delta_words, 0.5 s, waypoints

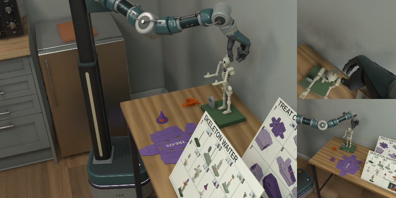R 294 793 1597, -15 99 -5, 93 16 34, 18, tips 15 31 125, 24 64 126, 6 63 125, -10 40 66, -21 39 60. Base. Camera 1903, -4 51 86, 100 8 0

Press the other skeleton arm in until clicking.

R down 9 tipaway 0t500500500i500502500m500500500r500500500l500500500 B499500500
